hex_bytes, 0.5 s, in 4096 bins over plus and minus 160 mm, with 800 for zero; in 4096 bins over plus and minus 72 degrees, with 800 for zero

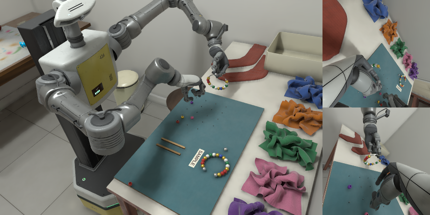R 73 698 859, 22 97 -6, 93 -19 31, 10, tips 17 32 122, 18 70 124, 7 47 80, -11 43 71. L 174 646 956, -44 18 -88, -59 -80 13, 1, tips 17 -39 134, 17 -63 135, 7 -49 68, -11 -47 60. Camera 786, -7 65 76, 99 11 0

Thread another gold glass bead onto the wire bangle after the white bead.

69D3BA8B08DF88E8B2E78800800800800800800800800800800800800899890C288137FE7FEFFF800800800800800800800800800800800800
